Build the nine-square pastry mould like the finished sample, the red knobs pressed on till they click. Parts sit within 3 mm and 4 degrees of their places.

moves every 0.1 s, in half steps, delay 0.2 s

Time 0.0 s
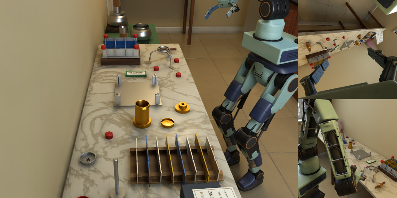C531 R597613660446546430565471430138e644510657

hold
B501501499
B504505496
B508510491
B512515487
B516520483
B520524480
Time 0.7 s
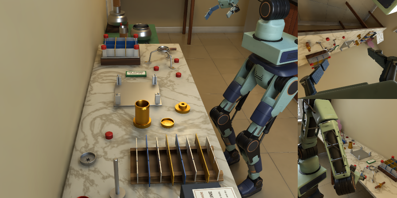C531 R597613657444546431564471429138e643510653

B523527477
B525530474
B527533472
B529534470
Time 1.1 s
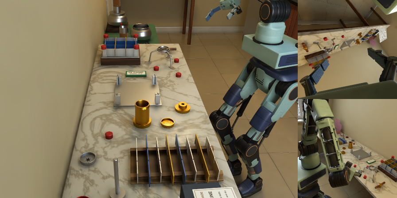C531 R595613648440546434559471425138e641510640

B530536469
B531536468
B531536468
B530536469
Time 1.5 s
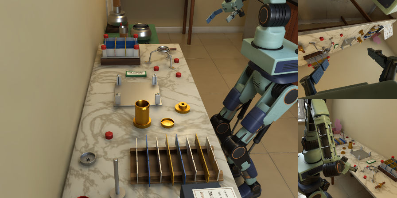C531 R592613636434546440552471420138e638510623

B528534471
B526531473
B524528475
B521525479
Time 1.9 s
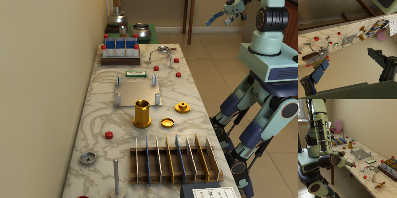C531 R589613624430546446546471416138e634510610

B518522482
B514517485
B510512489
B506507493
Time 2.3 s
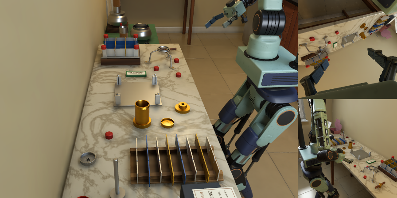C531 R585613615426546451539471413138e628510597

hold
hold
R497502501502498501496
R479506492508488502500
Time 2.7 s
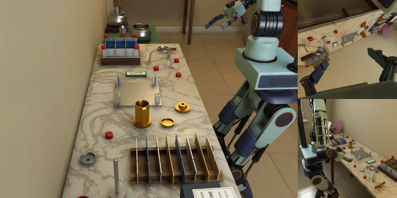C531 R584613613425546452538471412138e627510595

R458510485517474501489
R436518477527460504500
R420522467534450507491
R414522457537446511500
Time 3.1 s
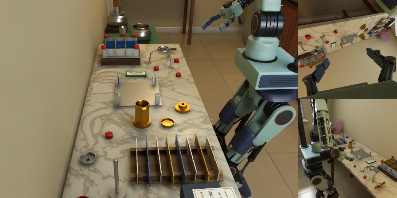C531 R578615611431549447550479416127e623510595

R415520451536444513491
R419520447535442514500
R423520444532444517491
R424518436531442519500
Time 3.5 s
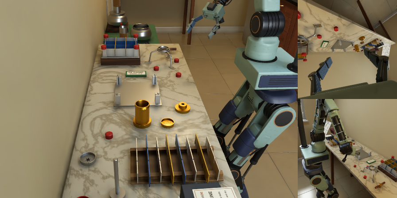C531 R562619603449559437578501437114e615510593

R426518432530442521492
R430516427527444522500
R434514420527442522492e466500484
R438512416525442523500e466500482
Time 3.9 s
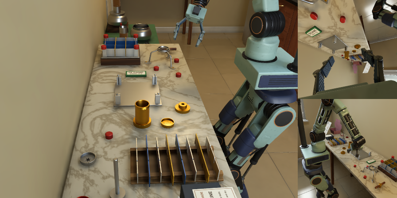C531 R545623589469568434595523479100e605510590

R441512413522442524492
R447512406521440525500
R453510403519442525493
R458508401517442526500
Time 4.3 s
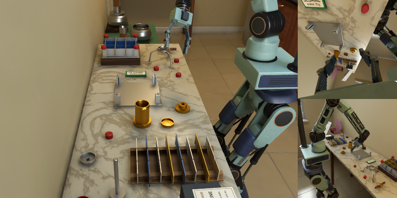C531 R531626571486576437588539527086e597510587

R462508398515442525493
R470508400513444524500
R476506396512444526493
R482504392511444527500
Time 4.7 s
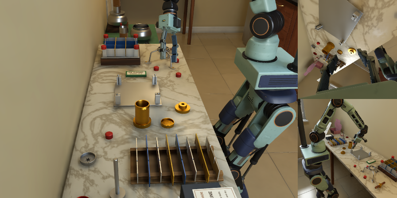C531 R521628546499584445554546570072e586511579

R486504394510444525494
R492502395509446524500
R497502393507446523494
R505500390507446523500e477506465
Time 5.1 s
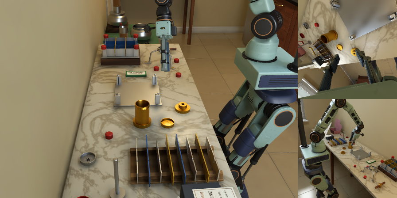C531 R517629523505588453511546588061e580512570

R509500392505448522494
R513498391502448523500
R519498394502450523495
R527496396503450521500
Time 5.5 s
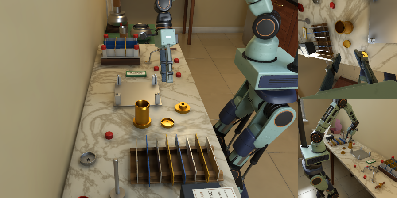C531 R519629499507591460467540586049e575513562

R531496395503450521495
R537496398501450522500
R540494400499452522495
R545494404500452520500
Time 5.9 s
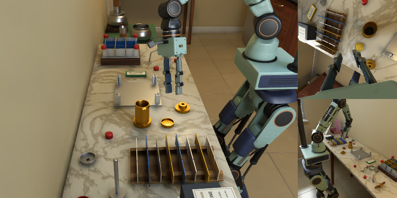C531 R524629479507593465435531570039e573514553

R550494402500452520495
R555498406500454520500
R560502409500454520496
R563514413498454519500
